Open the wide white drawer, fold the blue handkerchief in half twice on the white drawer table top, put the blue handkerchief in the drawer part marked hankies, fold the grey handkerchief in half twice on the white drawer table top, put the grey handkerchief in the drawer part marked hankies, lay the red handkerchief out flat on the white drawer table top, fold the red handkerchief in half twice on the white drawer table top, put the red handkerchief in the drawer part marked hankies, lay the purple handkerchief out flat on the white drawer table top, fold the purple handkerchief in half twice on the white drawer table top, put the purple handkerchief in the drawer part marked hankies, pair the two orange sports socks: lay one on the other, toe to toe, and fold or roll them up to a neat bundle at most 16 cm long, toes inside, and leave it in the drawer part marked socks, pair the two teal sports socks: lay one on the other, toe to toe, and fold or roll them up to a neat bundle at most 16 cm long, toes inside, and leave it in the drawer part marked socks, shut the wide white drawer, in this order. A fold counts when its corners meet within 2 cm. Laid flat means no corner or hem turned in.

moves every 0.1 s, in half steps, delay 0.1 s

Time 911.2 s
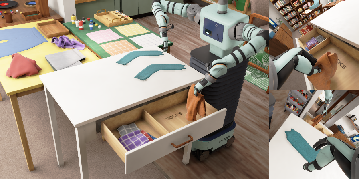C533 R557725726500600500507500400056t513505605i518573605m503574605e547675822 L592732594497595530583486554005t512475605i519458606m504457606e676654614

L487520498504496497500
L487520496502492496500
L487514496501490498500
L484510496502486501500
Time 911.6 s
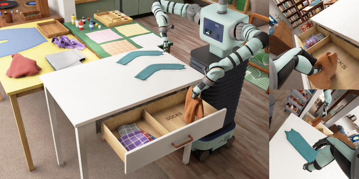C533 R557725726500600500507500400056t513505605i518573605m503574605e547675822 L590737593498595532581482557005t512475605i519458605m504457606e671656613

L481506497502482501500
L479506496501480503500
L479506496499480502500e469500505
L479504498499480502500e471504504
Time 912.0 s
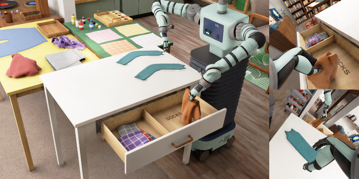C533 R557725726500600500507500400056t513505605i518573605m503574605e547675822 L585740592493594533573482566005t512475605i519458605m504457606e665657614

L479506498498480504500e471504504
L478506500498480504500e474506507
L479506501498480504500e475504505
L485504499496484503500e478506504
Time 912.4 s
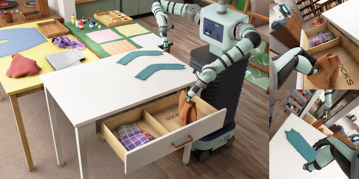C533 R557725726500600500507500400056t513505605i518573605m503574605e547675822 L580742591486594531562483576005t511475605i519458605m504456606e660657615

L488502501496490503500e483508503
L495498502499494502500
hold
hold
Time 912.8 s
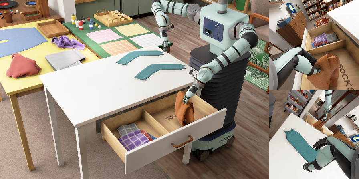C533 R557725726500600500507500400056t513505605i518573605m503574605e548675822 L577743591482594529556485582005t511475605i519458605m504456606e657657616

hold
hold
hold
hold
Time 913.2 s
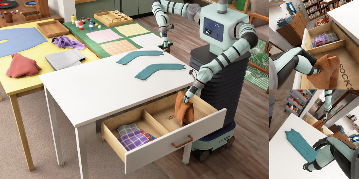C533 R557725726500600500507500400056t513505605i518573605m503574605e548675822 L577743591482594529555485582005t511475605i519458605m504456606e657658616

hold
L496496498
L489498495
L483498494503500499500
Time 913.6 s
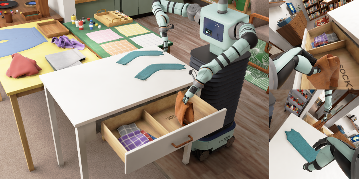C533 R557725726500600500507500400056t513505605i518573605m503574605e548675822 L575743590482594529556485582005t511475605i519458605m504456606e656659616

L480498490504500497500
L479498489
L479498492503500499500
L479500492
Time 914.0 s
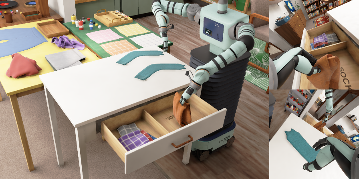C533 R557725726500600500507500400056t513505605i518573605m503574605e548675822 L571744588484594531555483581005t511475605i519458605m504456606e653662616

L480500490
L482504491500502500500
L484506492
L484510492499504502500
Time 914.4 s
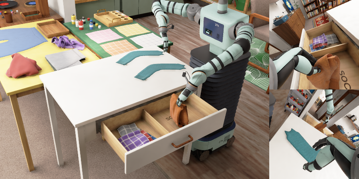C533 R557725726500600500507500400056t513505605i518573605m503574605e548675822 L566745586485593532556481581005t511475605i519458605m504456606e649667617

L484514492497504501500
L486516493497504501500
L489516495496506503500
L491516496493508505500
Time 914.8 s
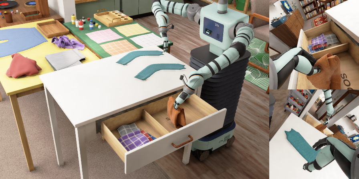C533 R557725726500600500507500400056t513505605i518573605m503574605e548675822 L562749583486594532560483578005t511475605i519458605m504456606e644675618

L493516496490512506500
L495518497489514508500
L497518496489514508500
L499514497490512506500
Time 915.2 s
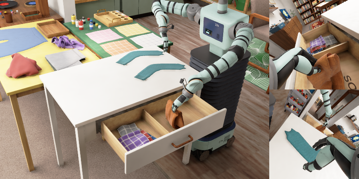C533 R557725726500600500507500400056t513505605i518573605m503574605e548675822 L561753582484595527567490574005t511475605i519458605m504456606e644679619

L500508500494508504500
L501502503
L503498504499500502500
hold
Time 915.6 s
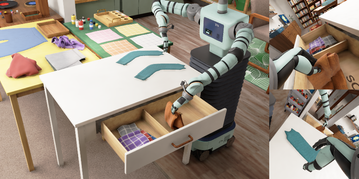C533 R557725726500600500507500400056t513505605i518573605m503574605e548675822 L560756582483596524571495571005t511475605i519458605m504456606e644683619

hold
hold
L510486507501502498500
L517476511501504498500
L527466513502506496500
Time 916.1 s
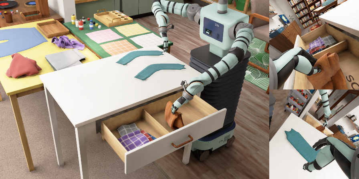C533 R557725726500600500507500400056t513505605i518573605m503574605e548675822 L561754582484596524571494570005t511475605i519458605m504456606e647680617

L534460517504508496500
L537460521504508496500e531462487
L537460521504508493500e530462490
L538462521504508493500e531468491
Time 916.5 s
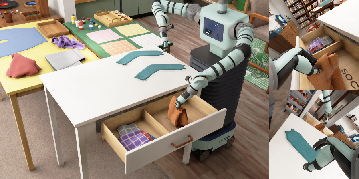C533 R557725726500600500507500400056t513505605i518573605m503574605e548675822 L567748585487596527574491566005t512475605i519458605m504456606e653673615

L539462520504508496500e535470493
L541462521504508497500
L543464521502508496500
L543464521501508498500
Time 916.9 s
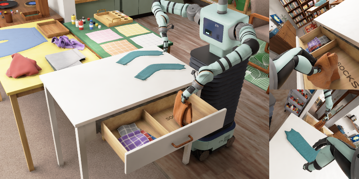C533 R557725726500600500507500400056t513505605i518573605m503574605e547675822 L577739590493595529578487561005t512475605i519458605m504456606e664663613

L543464521503508499500
L547468521503508499500
L547470521501508498500
L547478523500508500500
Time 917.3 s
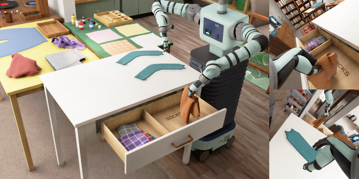C533 R557725726500600500507500400056t513505605i518573605m503574605e547675822 L585734594494595530581487557005t512475605i519458605m504457606e672660612

L547486523500508500500
L548492524503506499500
L548498524503504499500
L548502524501504498500
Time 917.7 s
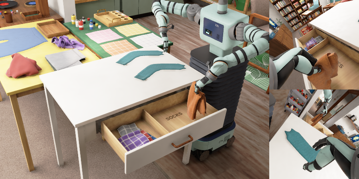C533 R557725726500600500507500400056t513505605i518573605m503574605e547675822 L595731598496595530584487553005t512475605i519458605m504457606e683657613

L547506523501504498500
L539508520500504500500
L526506515
L513502509
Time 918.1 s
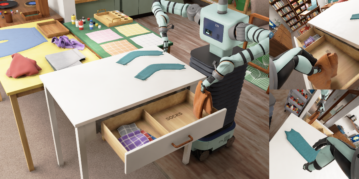C533 R557725726500600500507500400056t513505605i518573605m503574605e547675822 L605733603497595530585487551005t512475605i519458605m504457606e692657615

hold
hold
hold
hold
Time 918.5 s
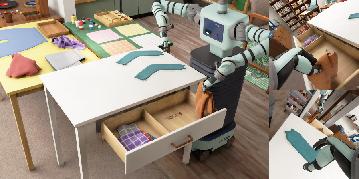C533 R557725726500600500507500400056t513505605i518573605m503574605e547675822 L606733604497595530585486551005t512475605i519458605m504457606e694657615

R502496501 L501494503
R502494501
Re497506501 L502494501e500506500
R501496503e496510500 Le504516502
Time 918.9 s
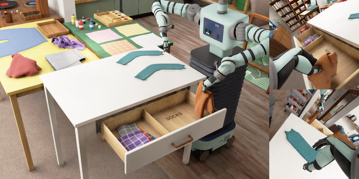C533 R557725726500600500507500400056t513505605i518573605m503574605e547675822 L606733604497595530585486551005t512475605i519458605m504457606e694657615

Re496514500 Le508526502
Re496516500 Le511532501
Re496516500 Le511532501
Re494518499 L503494504e509536500
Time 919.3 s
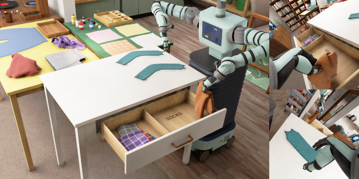C533 R557725726500600500507500400056t513505605i518573605m503574605e546678822 L606733603497595530585486551005t512475605i519458605m504457606e696662615

Re494518499 Le508536502
Re494522499 Le506542501
Re495526497 Le507548499
Re495524497 L501496503e505546498
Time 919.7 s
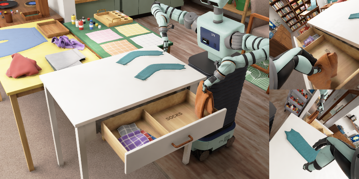C533 R557725726500600500507500400056t513505605i518573605m503574605e545682822 L607733604497595530585487551005t512475605i519458605m504457606e698670616

Re495522497 L501498503e503540499
R504498502e495520497 Le499532497
R502500501e495518497 Le496524498
R501500503e496512496 L502498501
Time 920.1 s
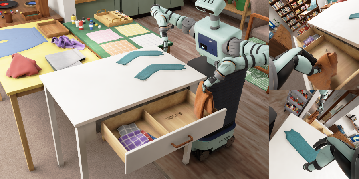C533 R557725726500600500507500400056t513505605i518573605m503574605e544687822 L606733604497595530585487551005t512475605i519458605m504457606e700680616

Re497506496
hold
hold
hold
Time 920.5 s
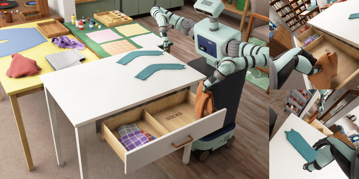C533 R557725726500600500507500400056t513505605i518573605m503574605e545687822 L607733604497595530585487551005t512475605i519458605m504457606e701681616

hold
L501498503
hold
hold
L498506499501500498500
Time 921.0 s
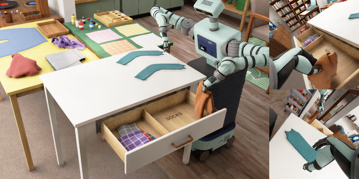C533 R557725726500600500507500400056t513505605i518573605m503574605e545687822 L606733604497595530585486551005t512475605i519458605m504457606e701681616

L495514497503500495500
L488520496504500493500
L485522495504500493500
L484520492504500496500
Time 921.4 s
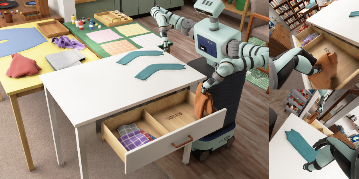C533 R557725726500600500507500400056t513505605i518573605m503574605e545687822 L605736603500595532585483550005t512475605i519458605m504457606e697681614

L480516490
L479514489501500498500
L478512487
L474510485499500497500
